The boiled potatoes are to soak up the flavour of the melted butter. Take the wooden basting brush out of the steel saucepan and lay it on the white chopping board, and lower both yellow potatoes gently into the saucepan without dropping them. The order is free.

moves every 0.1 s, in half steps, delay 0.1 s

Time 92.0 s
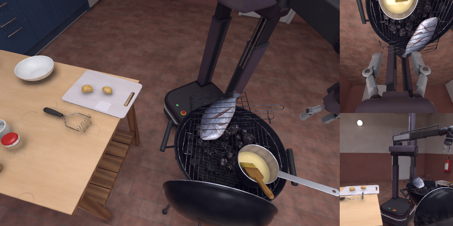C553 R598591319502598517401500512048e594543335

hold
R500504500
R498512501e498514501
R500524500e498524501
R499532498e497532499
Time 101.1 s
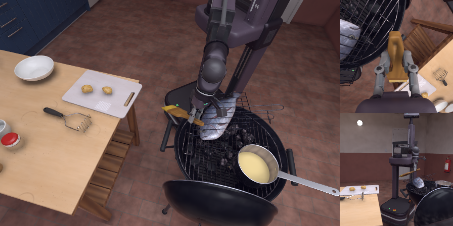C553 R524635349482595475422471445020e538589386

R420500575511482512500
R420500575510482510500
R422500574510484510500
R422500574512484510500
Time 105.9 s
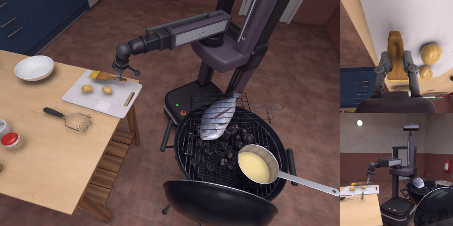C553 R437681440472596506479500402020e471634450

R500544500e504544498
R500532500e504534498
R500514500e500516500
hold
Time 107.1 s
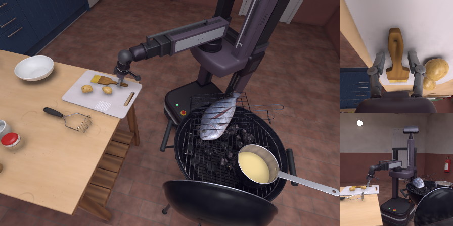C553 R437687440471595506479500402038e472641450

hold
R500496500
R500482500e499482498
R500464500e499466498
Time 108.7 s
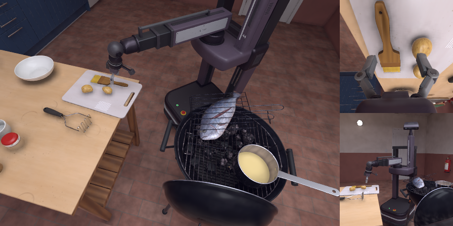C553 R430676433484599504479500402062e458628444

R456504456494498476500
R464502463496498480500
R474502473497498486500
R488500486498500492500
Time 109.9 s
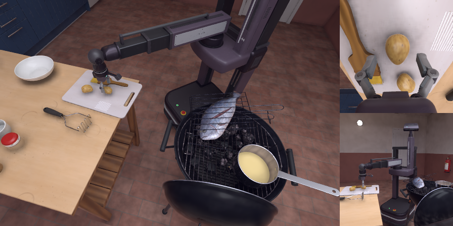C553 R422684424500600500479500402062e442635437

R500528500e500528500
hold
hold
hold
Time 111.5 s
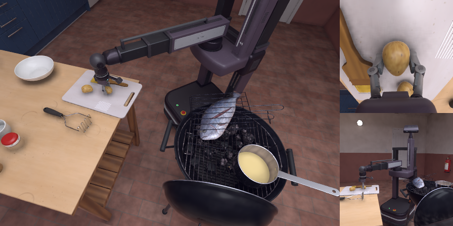C553 R422687424500600500479500402037e442638437

R500460500e500462500
R500450500e500456500
R500440500e500454500
R500440500e500456500
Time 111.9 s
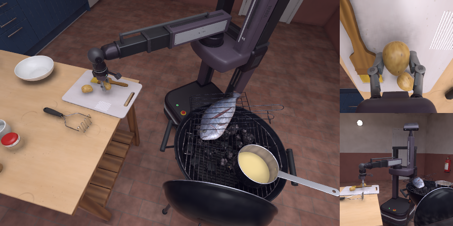C553 R422677424500600500479500402037e442629437

R500442500e500456500
R500442500e500456500
R500442500e500456500
R500442500e500456500
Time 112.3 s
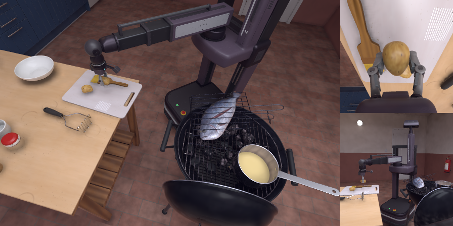C553 R422669424500600500479500402037e443621437

R500442500e500456500
R499444498e500456500
R500452500e500456500
R500466500e500466500
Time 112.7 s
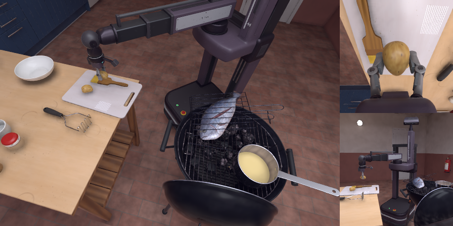C553 R422657424500600500479500402037e442609437

R500484500
hold
hold
hold
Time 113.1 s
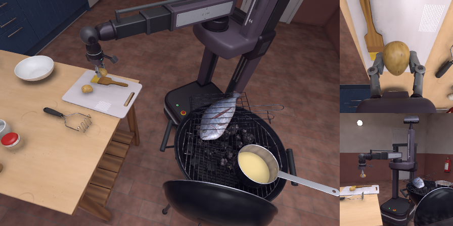C553 R422655424500600500479500402037e442607437

R504500498
R522500486500504500500
R546500471500510500500
R569500456500514500500
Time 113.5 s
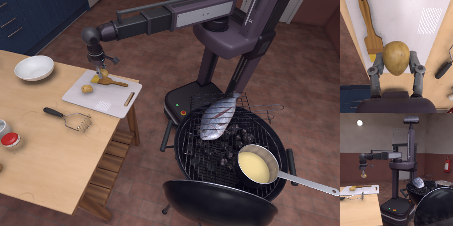C553 R426656421500600500476500403037e447607435

R584500448500516500500
R590500443500518500500
R590500443500518500500
R591500442499518498500
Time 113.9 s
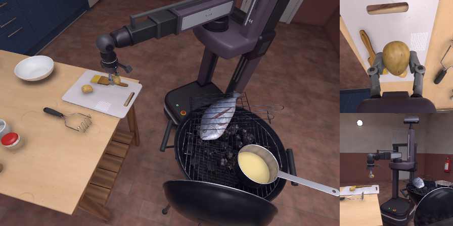C553 R445655409500600501464501407037e464607425

R590500443499518498500
R590500443499518498500
R590500443500516500500
R591500442500516500500
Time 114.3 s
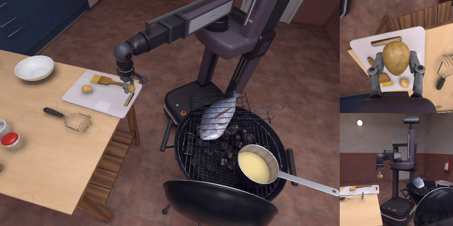C553 R464655397500600501452501412037e481607415

R590500443497516499500
R590500443497516499500
R590500443499516498500
R590500443499516498500
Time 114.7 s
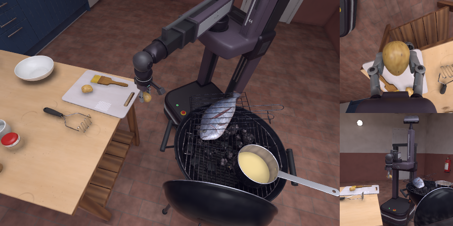C553 R483655384500600500442500419037e497607405

R590500443499516498500
R591500442500516500500
R590500443500514500500
R590500443499516498500
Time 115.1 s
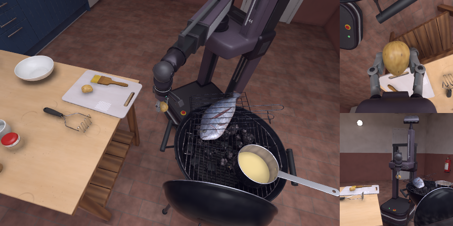C553 R503655371499600500433500426037e514607394

R590500443499516498500
R589500441499516498500
R589500441499516498500
R588500444499518498500
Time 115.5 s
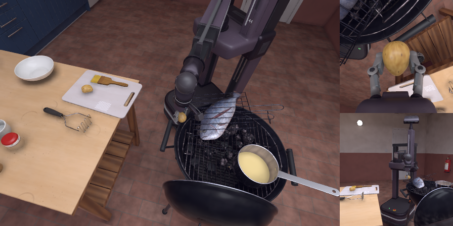C553 R522655359499600500424500435037e529607382

R590500443499518498500
R590500443500518500500
R590500443500518500500
R590500443499518498500
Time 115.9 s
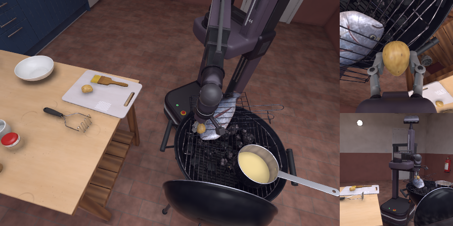C553 R541655346499600500416499446037e546607371

R590500443499518498500
R591500442501520497500
R590500443501520497500
R589500441499520498500
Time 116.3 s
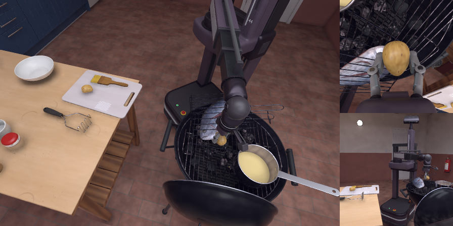C553 R561655334500600500409500459037e562607358

R590500443500522500500
R588500444500522500500
R588500444499522498500
R590500443499522498500
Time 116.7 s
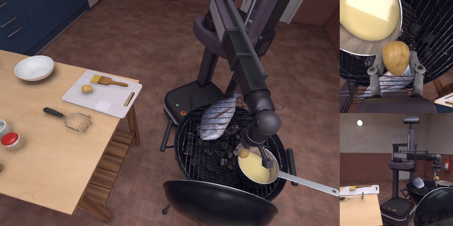C553 R580655321500600500403500474037e578607346

R588500444499522498500
R571500455500518500500
R551500468500512500500
R525500484499506498500
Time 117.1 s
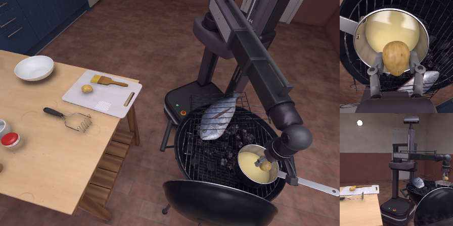C553 R595656311499600500401499487037e592607335

R506500494
hold
hold
hold
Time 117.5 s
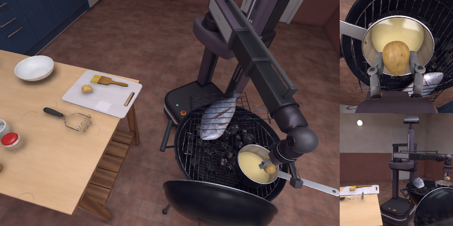C553 R596655310500600500401500488037e593607335

hold
hold
hold
R498504501
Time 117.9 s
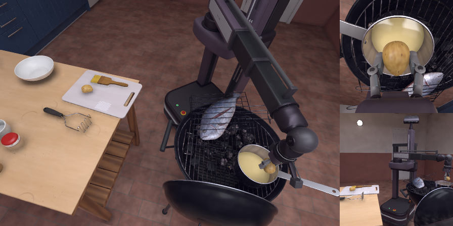C553 R596655310500600500401500488037e593607335

R498514501e500514500
R500530500e502530499
R500544500e502540499
R500556500e501546497
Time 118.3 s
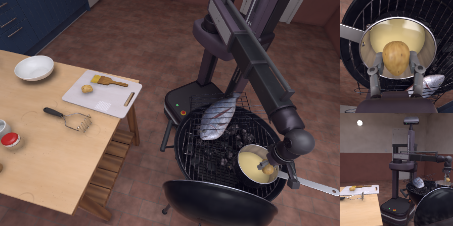C553 R596661310500600500401500488037e593612335

R500558500e501546497
R500556500e501544497
R500556500e501544497
R499556498e501544497
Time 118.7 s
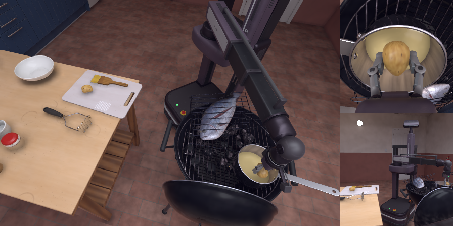C553 R596671310500600500401500488037e593622335

R499558498e501544497
R500554500e500544500
R500546500e500544500
R500530500e500532500
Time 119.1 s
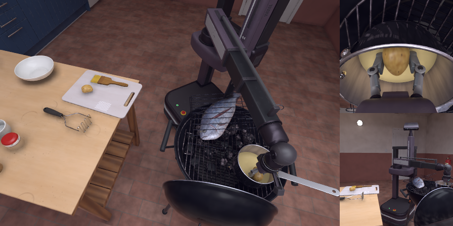C553 R596681310500600500401500488037e593632335

hold
hold
hold
hold
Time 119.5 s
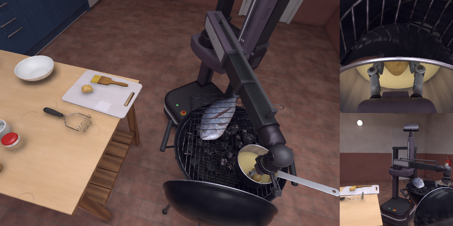C553 R596683310500600500401500488037e593634335

hold
hold
hold
hold
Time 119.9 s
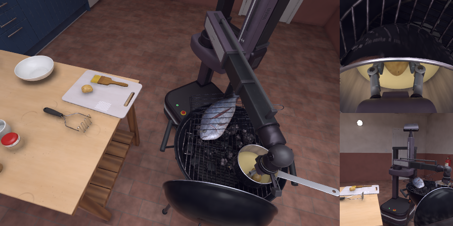C553 R596683310500600500401500488037e593634335

hold
R498500501500500500525
hold
R500500500
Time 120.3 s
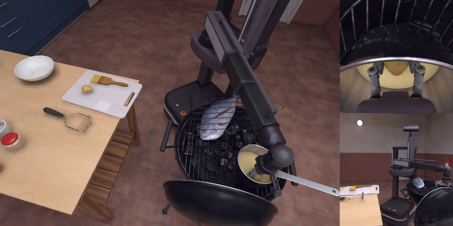C553 R596683310500600500401500488042e592634335

hold
hold
hold
hold
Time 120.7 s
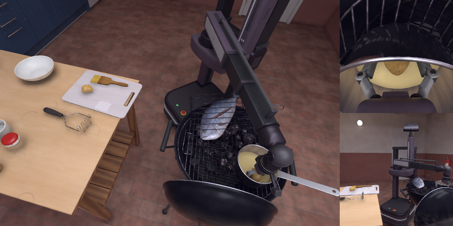C553 R596683310500600500401500488062e592634335

hold
hold
hold
R500496500
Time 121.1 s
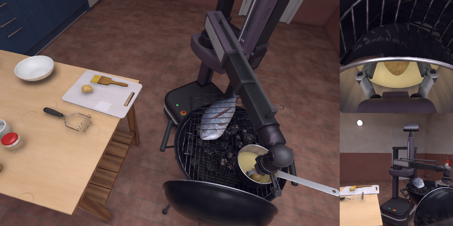C553 R596683310500600500401500488062e592634335

R500486500e502486499
R500470500e500470500
R500456500e500460500
R498444501e500454500
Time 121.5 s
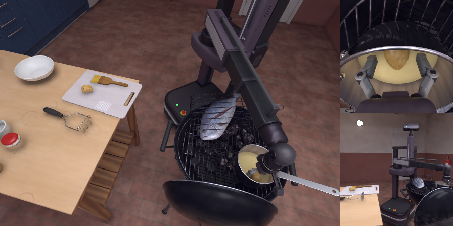C553 R596677310500600500401500488062e593628335

R498442501e500454500
R500444500e502456499
R500440500e502456499
R500442500e502456499
